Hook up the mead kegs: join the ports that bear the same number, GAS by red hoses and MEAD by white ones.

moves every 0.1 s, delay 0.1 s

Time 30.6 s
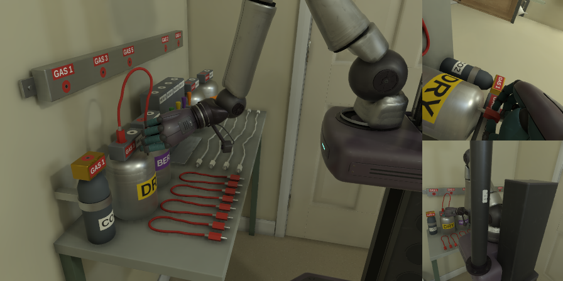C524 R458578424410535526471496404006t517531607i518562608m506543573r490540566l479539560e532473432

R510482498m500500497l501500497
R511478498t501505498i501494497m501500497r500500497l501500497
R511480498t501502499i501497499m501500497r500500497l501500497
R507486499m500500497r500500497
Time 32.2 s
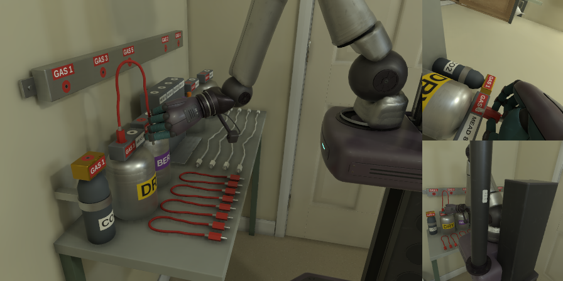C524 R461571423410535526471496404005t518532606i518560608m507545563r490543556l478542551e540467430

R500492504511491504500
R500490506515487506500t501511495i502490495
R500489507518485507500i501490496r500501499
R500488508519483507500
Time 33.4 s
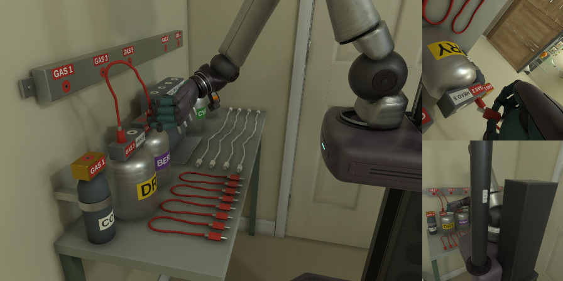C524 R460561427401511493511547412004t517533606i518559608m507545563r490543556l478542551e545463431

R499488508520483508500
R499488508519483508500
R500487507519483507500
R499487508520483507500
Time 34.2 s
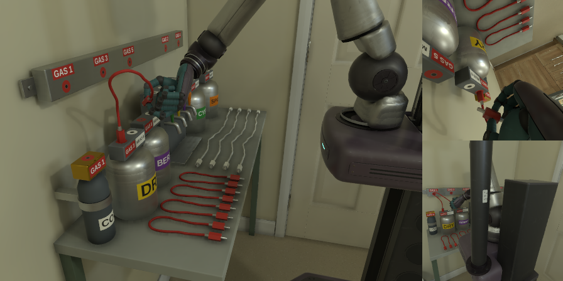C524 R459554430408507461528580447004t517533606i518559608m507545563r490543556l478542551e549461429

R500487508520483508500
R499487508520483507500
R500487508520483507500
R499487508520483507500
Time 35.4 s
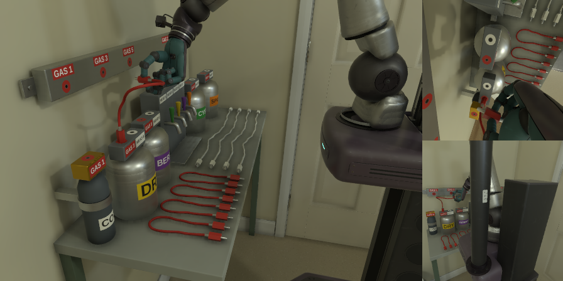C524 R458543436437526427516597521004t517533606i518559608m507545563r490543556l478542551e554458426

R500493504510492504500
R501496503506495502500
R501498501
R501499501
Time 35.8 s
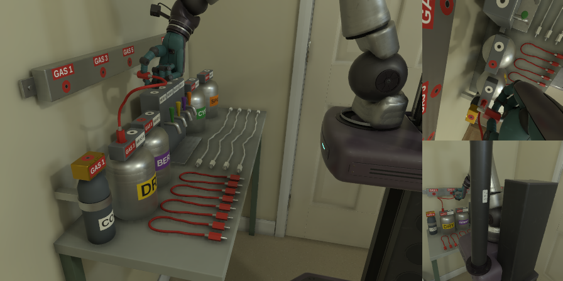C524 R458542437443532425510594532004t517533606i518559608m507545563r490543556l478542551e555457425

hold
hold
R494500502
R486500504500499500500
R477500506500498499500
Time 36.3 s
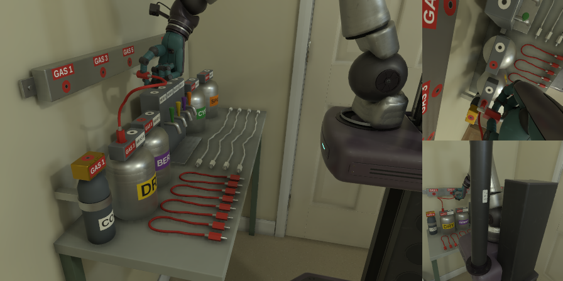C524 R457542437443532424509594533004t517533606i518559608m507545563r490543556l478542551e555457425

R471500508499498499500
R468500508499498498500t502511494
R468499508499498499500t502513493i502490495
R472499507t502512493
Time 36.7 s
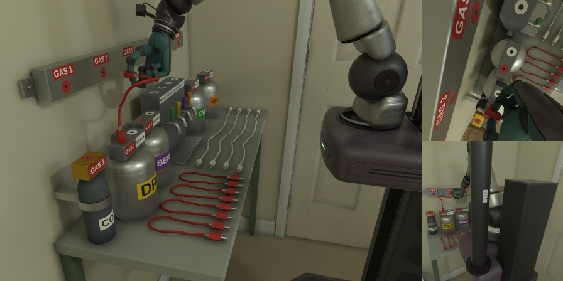C524 R449542440445533423510594533004t517533606i518559608m507545563r490543556l478542551e547461427

R477499507t502513493i502489494
R483499505500499500500m500500499l500500499
R489499504t501511495i502491496
R494499502
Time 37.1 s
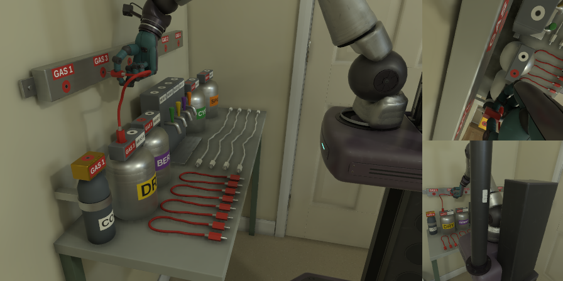C524 R441542441446533422510594532004t518533606i518559608m507545562r490543556l478542551e540466429

Rt501511494
hold
hold
R501500501
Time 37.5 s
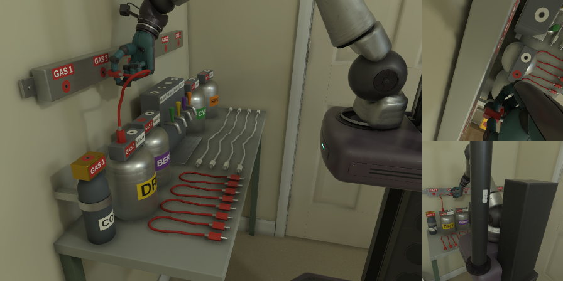C524 R440542442447533422510594533004t518534606i519559608m507545562r490543555l478542550e539467429

R500500501
R499500501
R498500501
R497499501
R496499502
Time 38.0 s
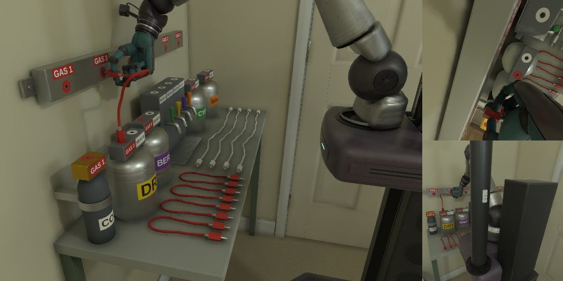C524 R439542442447533422510594533004t518534606i519559608m507545562r490543555l478542550e538467429

R496499502
hold
hold
R499499501t502513493i501488493m500500501l501500501
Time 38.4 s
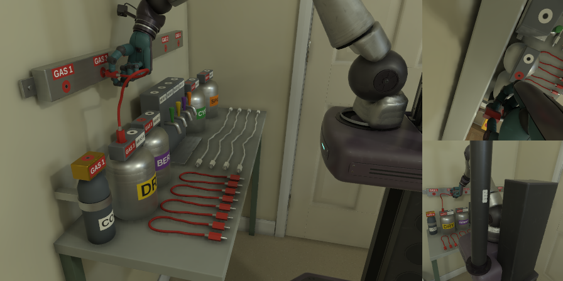C524 R438542442447533422510594533003t517534606i519559608m507545562r490543555l478542550e537468430

Rt503515492i502486492
Rt503517491i503484491
Rt504519489i504482489
Rt504521487i504481487
Rt504522486i504480486
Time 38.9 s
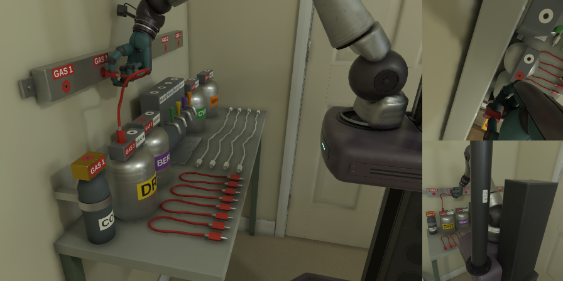C524 R438542442447533422510594533003t517534606i519559608m507545563r490543556l478542551e537469430

R500498501500501500500t505526483i506476483
R499497501500502501500t505526482i506475482
R497496502501503502500t505526482
R496494503501503503500
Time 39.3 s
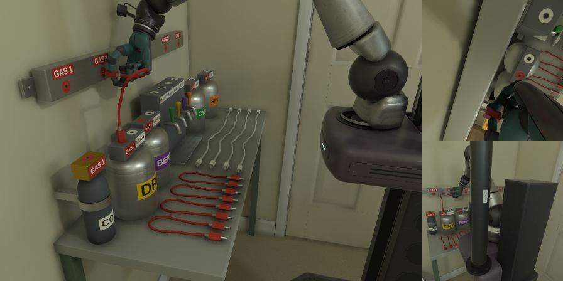C524 R438542442446533422510594532002t517535605i518559608m507545563r490543556l478542551e537468430

R493493503i506475481
R491493503501502502500
R489493503
R490493503
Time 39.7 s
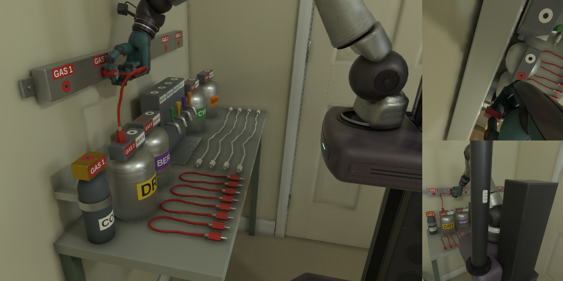C524 R436541442444532424510594533002t517536605i518560608m507545563r490543556l478542551e537468429

hold
hold
hold
R493495503
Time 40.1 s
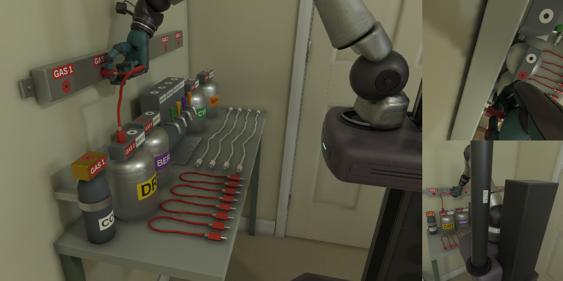C524 R436541443443533425510594533001t516537604i518561608m507545563r490543556l478542551e537469429

R492495504
R491495505
R490494506
hold
hold
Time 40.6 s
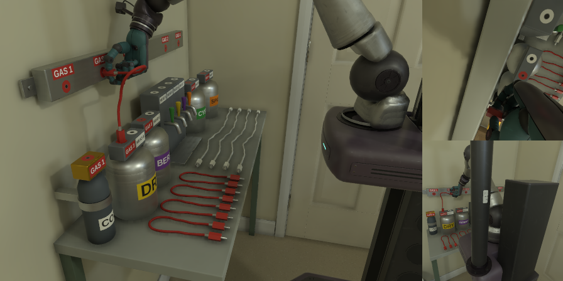C524 R435541443443533424511594533001t515538604i518562608m507545563r490543556l478542551e536469429

R491495505
hold
hold
hold
R491495504
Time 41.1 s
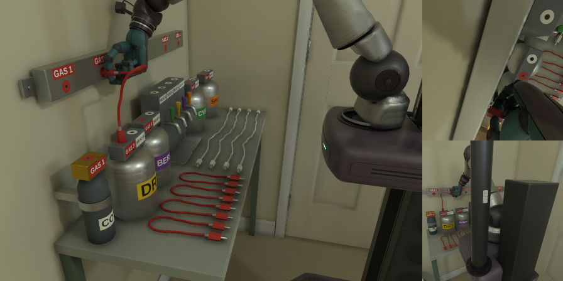C524 R435541443443533424511594533001t514538604i518562608m507545563r490543556l478542551e536469430

hold
R490496504
Rt507522485i507472479
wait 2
R493497503t504512494i503484492
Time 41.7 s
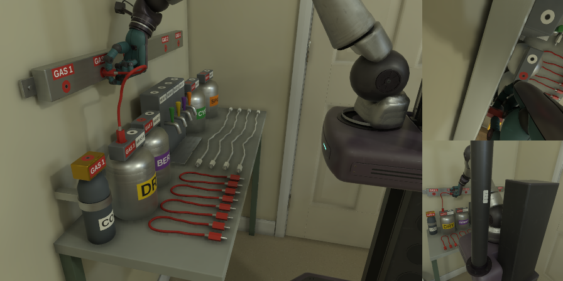C524 R435541443443533425511594533001t513538603i518562608m507545563r490543556l478542551e536469430

R495498503t501500500i500499500
R497498502t501498500i500502500
R500500500t501496501i500503499
R504500499t501493502i500503499m500499503r500499502l500499501
R506499498t503492503i500502499m500499507r500496504l501498505
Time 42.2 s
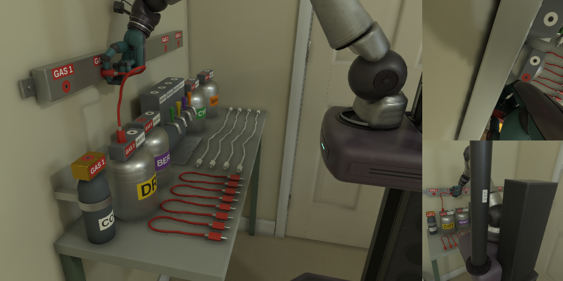C524 R433541444442532425509594533005t514535604i517565609m507545563r490543556l478542551e536469430

R507499498t503495501i500500499m500498507r500499505l500499503
R507499499m500500506r500499503l501498503
R507500499t501500500i500499500m500500505r500501504l501498503
R507499498
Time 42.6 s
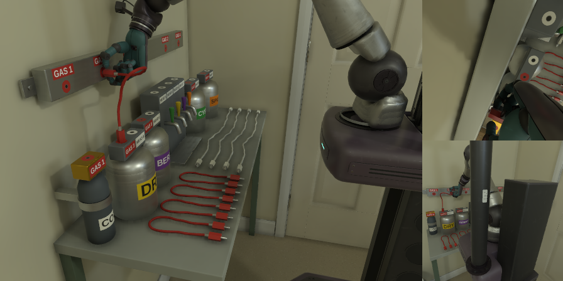C524 R435541443443532425509594533011t517528606i517566608m507543570r490541561l478540555e537468429

Rm499500504r500500503l500500502
Rm499500504l500500502
Rr500500502
Rr500499502
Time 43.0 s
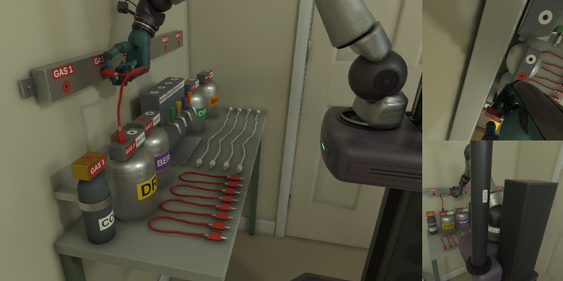C524 R436541443443532425509594533011t517528606i517566608m506543574r490541564l479539558e538468429

Rm500501502
hold
R501500499i500499499m500501501
R504501498500501501500
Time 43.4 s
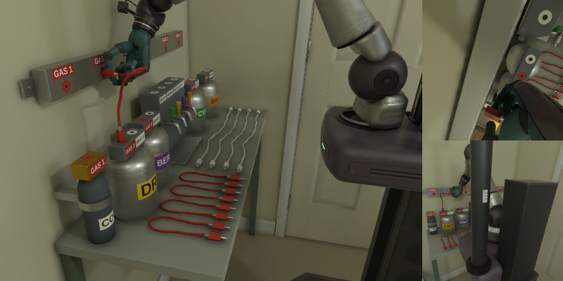C524 R436541443443532425509594533011t517529606i517566608m506543575r490540566l479538559e538468429

R507502497500502501500i500498499
R511502496m501501501
R513502496500502501500i500499500m501500500
R512502497500502501500
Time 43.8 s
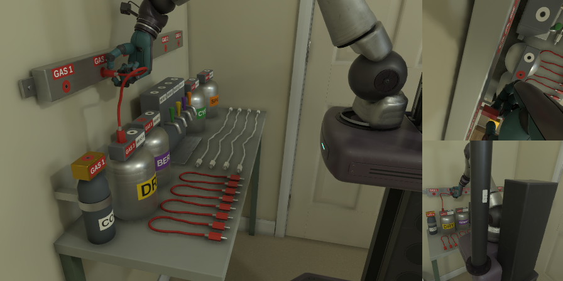C524 R438541442442532425509594533011t517529606i518565607m506544575r490540566l479538559e539466428

R510502497500502501500i500501500m500500499
R507501498
R505500499500501500500
hold
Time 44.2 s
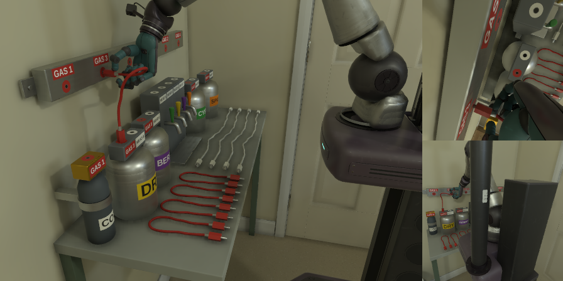C524 R441542441440531427509594533011t517529606i518566607m507544575r490540566l479538559e542465427

R502500501
hold
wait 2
Rt500505500i500496500
hold
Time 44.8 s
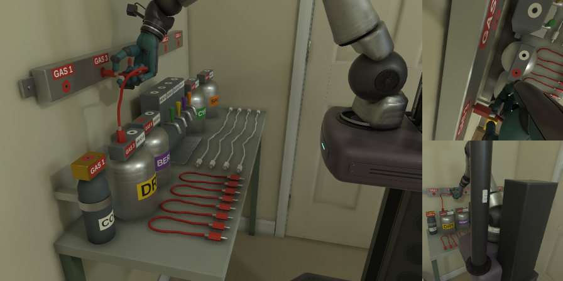C524 R441542441440532427509594533011t517529606i518566607m507544575r490540566l479538559e542464427

Ri500496500
Ri500496500
Ri500496500
Rt500501500i500495500
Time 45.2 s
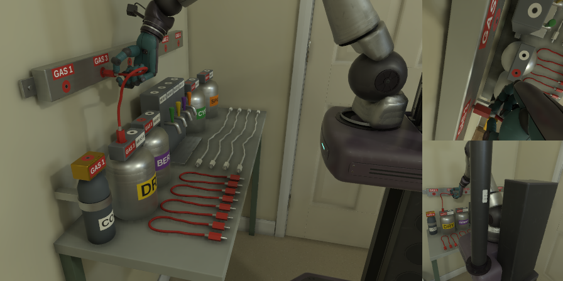C524 R441542441440532427509594533004t517534606i518560608m507544575r490540566l479538559e542464427

Rt500502500i500495500
Rt500503500i500495500
Rt501503500i501495500
Rt500499500i500499500
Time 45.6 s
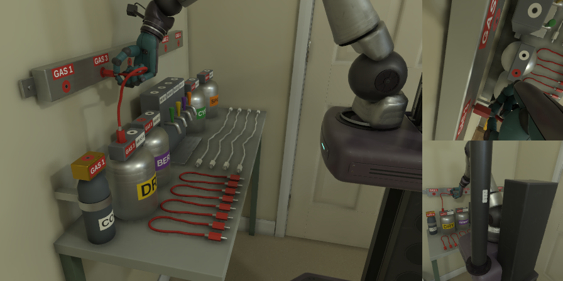C524 R441542441440532427509594533000t517535607i519555608m507544575r490540566l479538559e542464427

R501499500t501511494i502489493m500500498r500500498l500501499
Rt503522486i504480485m500500497r500500497l500501498
Rt505527479i505475478m500500497r500500497l501500497
Ri503476479m500500497r500500497l501501497
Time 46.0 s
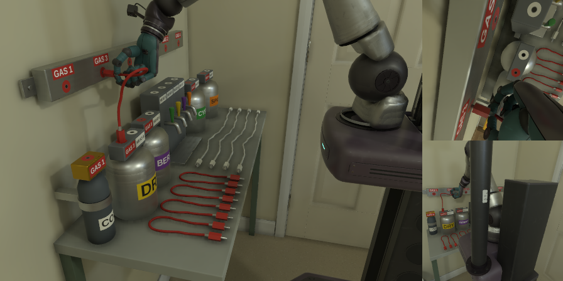C524 R441542441440532427509594533000t518537606i521554607m507544572r490540564l479539558e542464427

Rt504526481i505476480m500500497r500500497
Rt504525482m500500497r500500497l500500498
Ri506476481m500500497r500500497l500500498
Rm500500497l500500498
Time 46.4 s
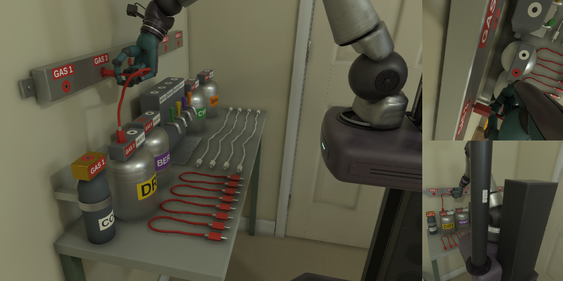C524 R441542441440532427509594533000t518539604i519554606m507544568r490540560l479540554e542464427

Rm500500497r500501497l500501498
hold
Rm500500497l500501499
R500498501r499501499l500501499
R499498501
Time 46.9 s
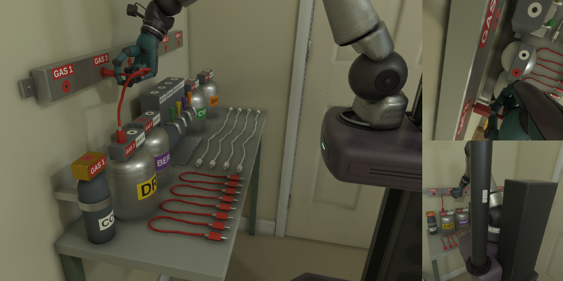C524 R441542441440532427509594533000t518539604i519554606m507544565r491541557l479541552e542464427

R498498501
R495497502m500501499r500501499
R493497502
R490496503
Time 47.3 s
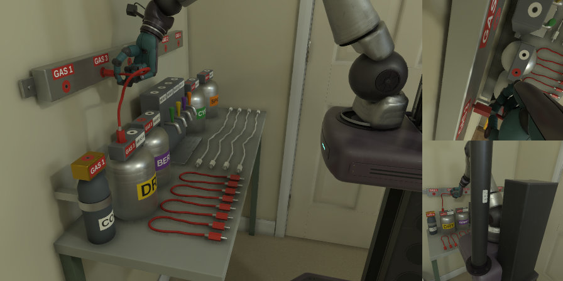C524 R441542441440532427509594533000t518539604i519554606m507544563r490542556l478542551e542465427

R488496504
R487496504
R487497505
R488497505
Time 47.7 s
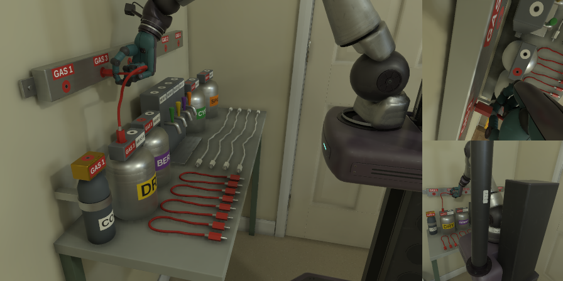C524 R440542440440532427510594533000t517539604i519554606m507545562r490542556l478542551e541465427

Rt505521486i506477482r500501500
Rt505521484i506477482
Rt505522484
Rt505522483i506476481
Ri506476480
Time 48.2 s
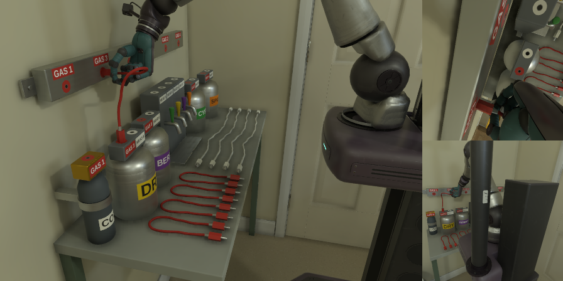C524 R439542440440532427510594533000t516544604i519551607m507545562r490543556l478542551e540466427

Rt506523482
R495498507
R498499506
R501500506i506475479
R504500505
R505500505i506475478
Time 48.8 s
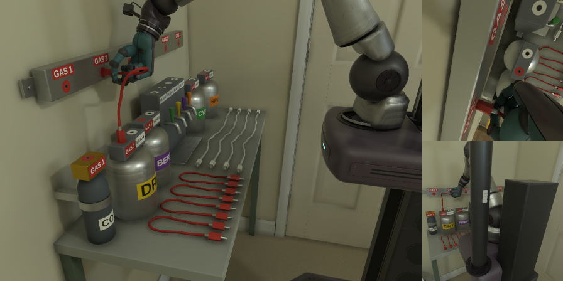C524 R439542440440531427509594533000t516544604i519551607m507545562r490543556l478542551e540466427

R505499505
R505499504t507524480
hold
hold
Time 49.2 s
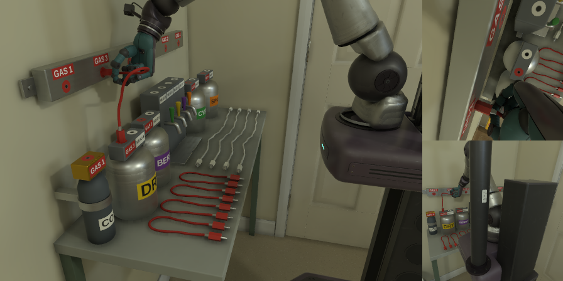C524 R439542440440532427509594533000t515544605i520550607m507545562r490543556l478542551e541465427

Ri506476477
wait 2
Rt507521483i506478480m500500502
R503499503t505509494i502491491m500499505r500498504l500500502
Rt503493500i499508499m499499508r500496506l501497505
R502499502t503486503i498515500m499499509r500499505l500498504
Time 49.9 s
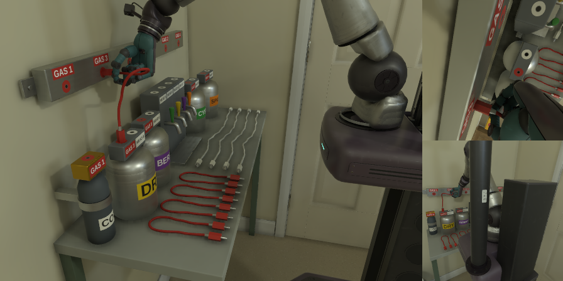C524 R439542440440532427509594533000t515543605i520551607m507544565r490542558l478541552e542465427

R502498503t502484504i498513501m500498507r500500503l500499503
R503498504t501490503i499509501m500499506r500500502l500500502
R507495510500501500500t500498499i500502500m500501505r500500502
R513493517499502499500m499502505r500500502l500500502
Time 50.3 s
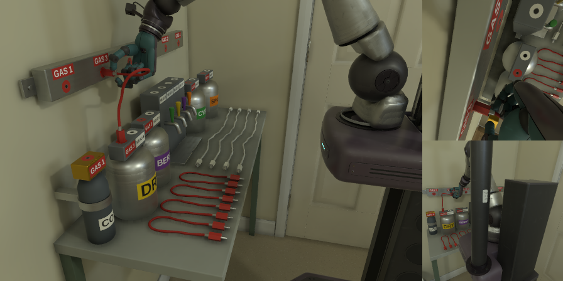C524 R440542441440532427509594533011t518528608i518565608m506542573r490540563l478539557e542465427

R520491519498506496500i500499500r500500502
R526492518496510493500m500501499r500500502l500500502
R531494513494515490500m500500498l501500501
R533496508493518487500l501500501
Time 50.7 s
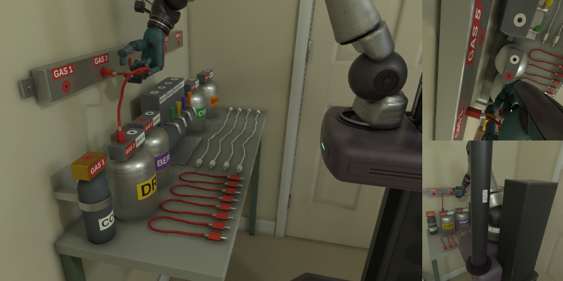C524 R446539446436533430515594530010t518529606i518565608m506544576r490540566l478539559e545463428

R534497505493520486500
R535498503492521485500
R535498503492521485500
R535498503492521485500
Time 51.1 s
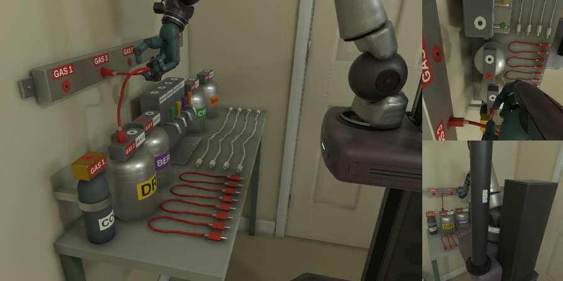C524 R455539448428537442534593517010t518529606i518565608m506544575r490540566l479539560e551459425

R535498503492521485500
R534498503492521485500
R534498503492521485500
R534498504492521485500
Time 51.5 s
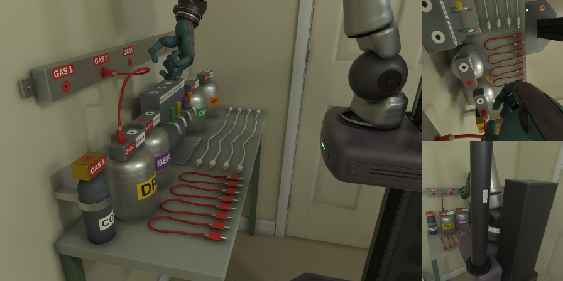C524 R466539449422544455550587499010t518529606i518565608m506544575r490540566l479539560e558456423

R534499503492521485500
R534500501493521484500
R531504496493521484500
R529508489493521483500
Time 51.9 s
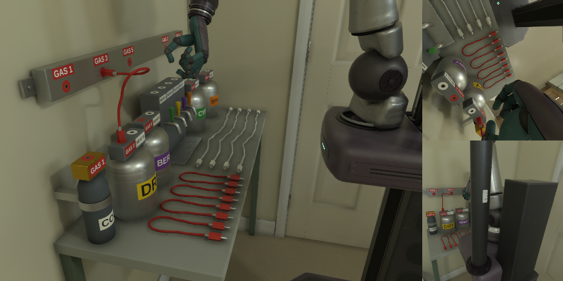C524 R476539450422554469561577480010t518529606i518565608m506544575r490540566l479539560e564454421

R525515482494521483500
R523519475494520483500
R521522471495520483500
R521523470495520483500
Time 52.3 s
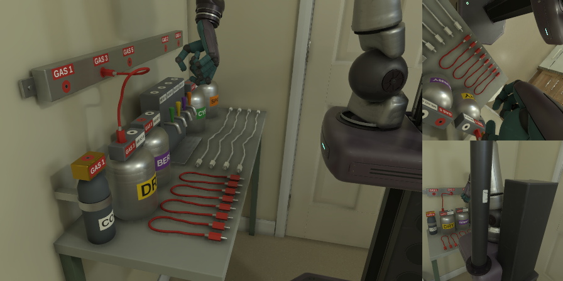C524 R483544445427566482567563460010t518529606i518565608m506544575r490540566l479539560e568453420

R521523470495520482500
R521523470495520482500
R521524470494520482500
R521524470494520483500
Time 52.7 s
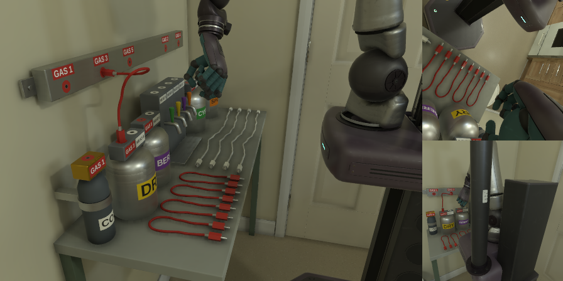C524 R489552436437578492567548443010t518529606i518565608m506544575r490540566l479539560e569453418

R521524470494520483500
R521524470495520482500
R520525470495520482500
R518526471495520482500
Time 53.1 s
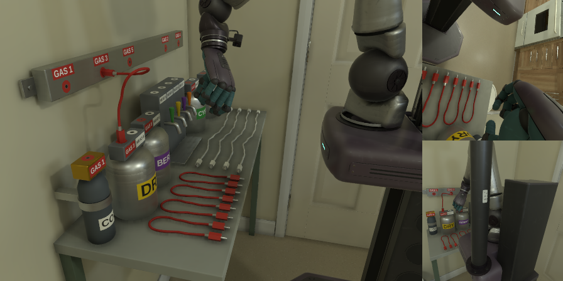C524 R496560427452588499560532426010t518529606i518565608m506544575r490540566l479539560e567453415

R512530472495521483500
R507533474496521483500
R502538475497521483500
R498540477497521483500
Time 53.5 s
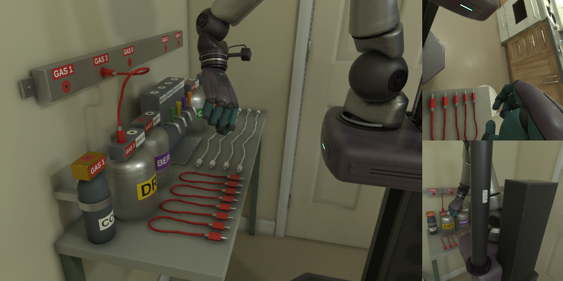C524 R500570418469595503546518413010t518529606i518565608m506544575r490540566l479539560e560456412

R496541477497521484500
R495542478497521484500
R495542477497521484500
R496542478497521484500
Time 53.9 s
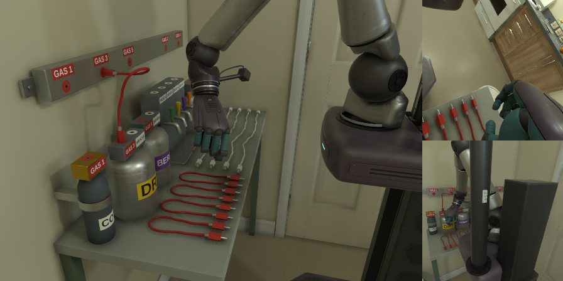C524 R499583411488599505528508404010t518529606i518565608m506544575r490540566l479539560e547463407

R496542478497522484500
R496542478497522484500
R496542478497522484500
R495542478497521484500
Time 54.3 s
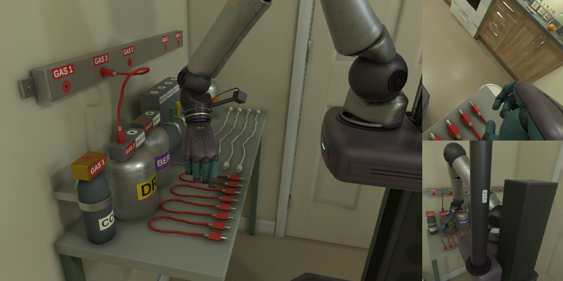C524 R498596404507600502506502400010t518529606i518565608m506544575r490540566l479539560e535472404

R496542478498521484500
R496540479498520485500
R497534482498517487500
R498526486498513490500
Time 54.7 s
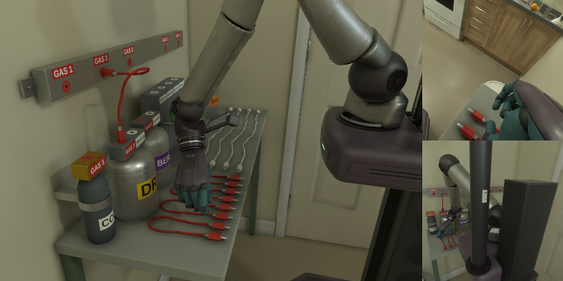C524 R496609397524597497484500401010t518529606i518565608m506544575r490540566l479539560e525483402

R499516492498508494500
R500508496
hold
R501500500500501500500
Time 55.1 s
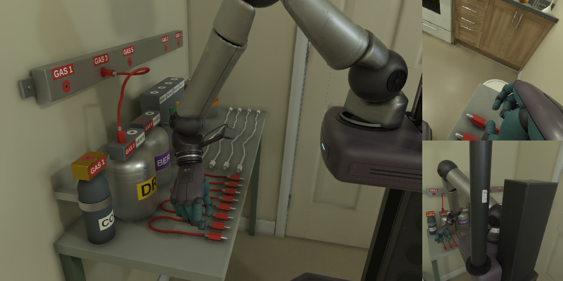C524 R496614394530595492475500403010t518529606i518565608m506544575r490540566l479539560e520490401

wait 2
R504505501t499496500i499504500
R506512501
R510520501
R510523500500501500500
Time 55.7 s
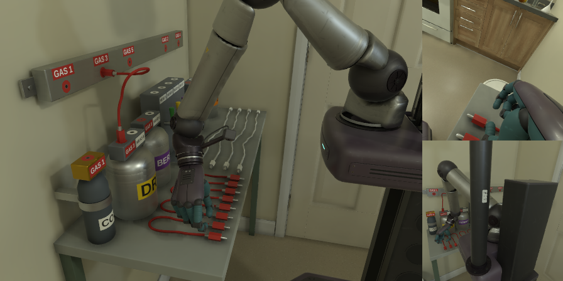C524 R496615394530595492475500403014t517527606i517568608m506544575r490540566l479539560e519491401

R509521498500502500500
R506516495500503500500
R503512492500505501500
R500509490500506501500
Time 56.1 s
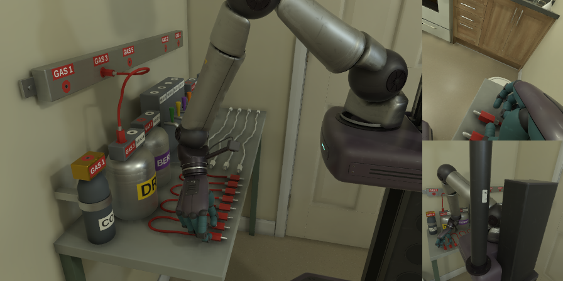C524 R499622393530595492473500404016t517526606i517569608m506544575r490540566l479539560e517495401

R498508489500507501500
R498509491500506500500
R499510493500505500500
R501511495499504500500
